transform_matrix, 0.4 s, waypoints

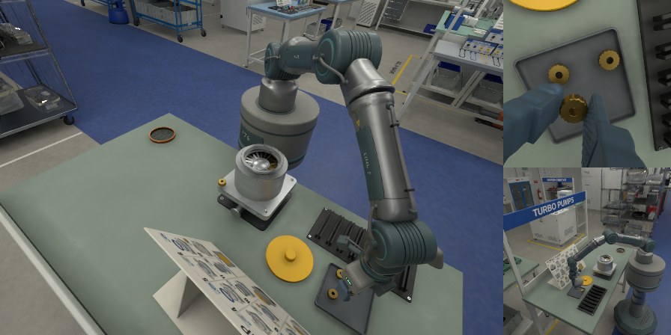R 373 623 71, -13 4 -99, -94 32 14, 25. Base. Camera 740 572 647, -53 -49 -69, -74 66 10
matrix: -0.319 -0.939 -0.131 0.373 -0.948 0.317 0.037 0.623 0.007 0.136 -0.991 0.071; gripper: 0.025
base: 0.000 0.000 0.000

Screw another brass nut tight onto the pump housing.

matrix: -0.210 -0.962 -0.172 0.382 -0.977 0.215 -0.012 0.462 0.048 0.166 -0.985 0.125; gripper: 0.000
